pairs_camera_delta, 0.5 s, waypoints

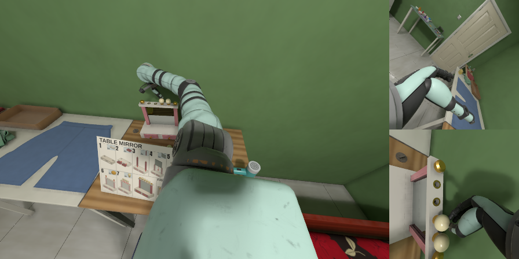R -210 -200 819, 46 63 63, -48 -42 77, 4, tips 7 32 102, 18 46 103, 3 51 104. L -421 326 155, -32 -69 65, 92 -39 4, 81, tips 13 10 103, 18 -89 104, 3 -89 105. Base. Head -80 45. Camera 722, 5 -71 -71

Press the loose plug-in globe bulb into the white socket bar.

R: position x=-2 y=+13 z=+13 rotation rx=-0.2 ry=+0.0 rz=+0.0 grip=+5 thumb thumb_x=+5 thumb_y=-3 thumb_z=+2 index index_x=+0 index_y=+5 index_z=+1 middle middle_x=+0 middle_y=+1 middle_z=+1 | L: position x=+0 y=-1 z=+1 rotation rx=+0.1 ry=+0.0 rz=+0.0 | base forward=+0 left=+0 turn_left=+0.0 | head pan=+0.1 tilt=+0.0
